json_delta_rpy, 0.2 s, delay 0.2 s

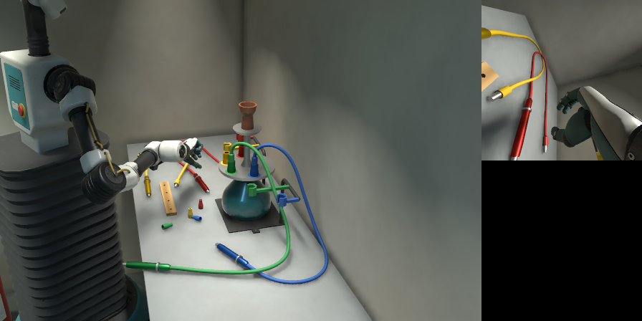R 416 -286 116, 65 -8 -76, 49 80 33, 35, tips 15 22 124, 24 71 125, 6 72 125, -10 40 66, -21 39 60. Base. Camera -619 -1548 922, 63 63 -44, 71 -70 1

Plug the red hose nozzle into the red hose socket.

{"arm": {"position": {"x": 14.6, "y": -11.6, "z": -8.5}, "rotation": {"roll": 4.8, "pitch": 4.1, "yaw": -7.7}, "grip": 0.37}}
